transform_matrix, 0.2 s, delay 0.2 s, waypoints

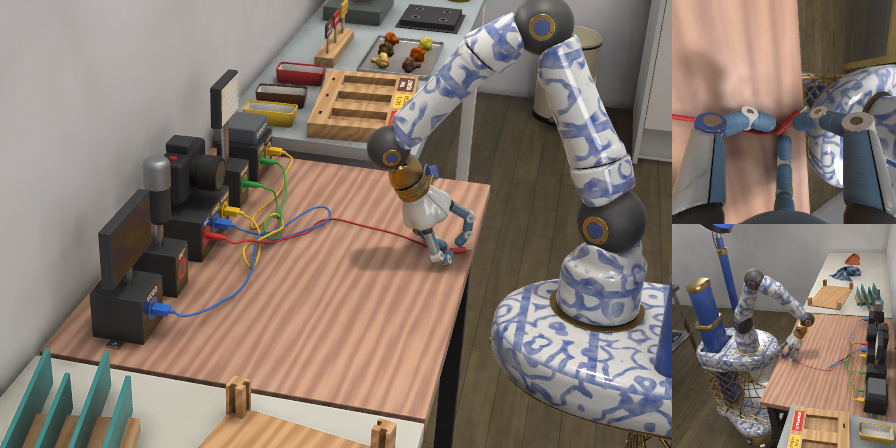R 324 -76 6, -46 -25 -85, -78 57 26, 22, tips 0 -19 132, 17 9 132, -16 10 132. Base. Camera 135 1695 989, 20 -86 -47, -97 -24 3
matrix: -0.417 -0.783 -0.462 0.324 -0.783 0.568 -0.254 -0.076 0.461 0.256 -0.850 0.006; gripper: 0.022; thumb: 0.000 -0.019 0.132; index: 0.017 0.009 0.132; middle: -0.016 0.010 0.132
base: 0.000 0.000 0.000

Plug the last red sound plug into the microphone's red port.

matrix: -0.416 -0.782 -0.464 0.323 -0.784 0.567 -0.253 -0.078 0.461 0.258 -0.849 0.005; gripper: 0.013; thumb: 0.000 -0.015 0.132; index: 0.013 0.007 0.132; middle: -0.013 0.007 0.132
